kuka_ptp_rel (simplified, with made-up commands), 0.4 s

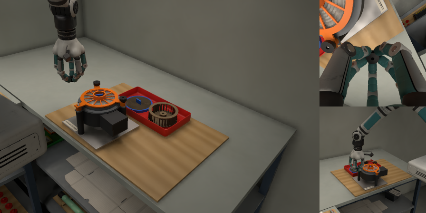R joints -31 41 99 0 39 -53, 536 290 166, 1 0 -100, 10 99 0, 19, tips 0 -18 146, 18 -6 146, 10 14 146, -11 14 146, -17 -6 146. Torso joints 849. Base. Camera -59 -485 652, 71 46 -53, 58 -81 7

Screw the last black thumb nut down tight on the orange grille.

PTP_REL {A1 3.05, A2 -7.24, A3 10.41, A4 0.40, A5 -3.06, A6 -44.94}
GRIP(4.6)
